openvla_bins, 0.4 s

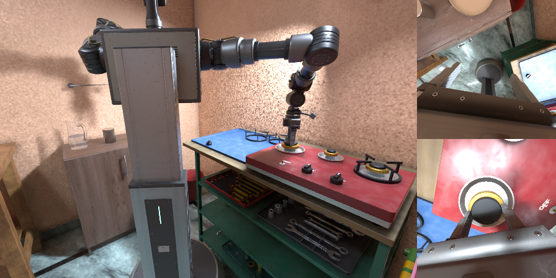R 417 9 972, 3 95 30, -22 30 -93, 65. L -411 -365 1342, 2 95 30, 100 -3 2, 110. Base. Camera 436, -2 -95 -30

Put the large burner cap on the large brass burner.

128 130 129 128 128 128 182 128 128 128 128 128 128 255 128 128 128
